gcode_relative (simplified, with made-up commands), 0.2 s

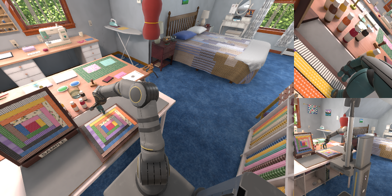R 556 -43 66, -20 0 -98, 98 0 -20, 27, tips 12 20 104, 20 60 105, 5 59 105. Base. Camera -3 99 669, 49 -52 -70, -73 -69 0

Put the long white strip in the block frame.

G91 G1 X-27.7 Y-20.5 Z5.4 A0.1 B-1.8 C0.0 S28.4
M100 (thumb) 0.8 -1.2 -0.1
